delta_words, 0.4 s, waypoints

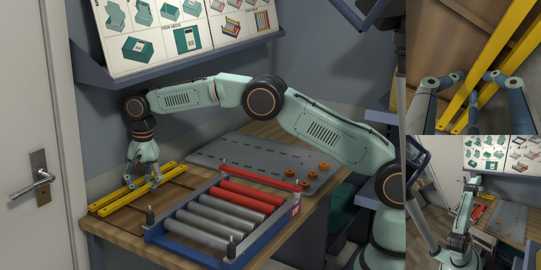R -174 649 1241, 0 100 0, -80 0 59, 39, tips 0 -28 146, 24 14 146, -23 14 146. Base. Camera 1527, 0 37 93, 100 1 0

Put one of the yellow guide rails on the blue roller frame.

R right 0 close 24t500505500i494497500m506496500 B500500500
